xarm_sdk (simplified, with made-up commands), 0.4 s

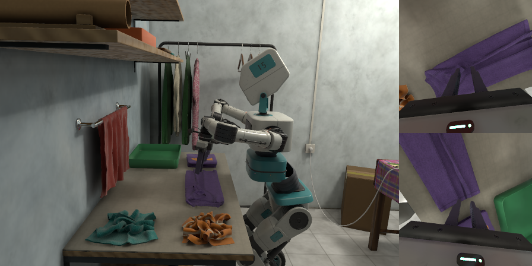R 388 -143 817, 29 -2 -96, 84 -48 26, 28. L 409 119 826, 16 1 -99, -27 -96 -5, 32. Base. Camera 407 1674 1349, 0 -98 -20, -100 -1 3
right.set_servo_cartesian([387.9, -143.0, 817.4, 164.7, -7.2, 62.2])
right.set_gripper_position(189)
left.set_servo_cartesian([408.8, 119.1, 825.7, -177.0, -8.8, -16.1])
left.set_gripper_position(214)
base.move(0.0, 0.0, 0.0)

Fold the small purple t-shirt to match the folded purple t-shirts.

right.set_servo_cartesian([354.2, -143.6, 812.2, 167.9, -9.5, 47.8])
left.set_servo_cartesian([433.7, 86.3, 823.8, -177.7, -6.4, -11.7])
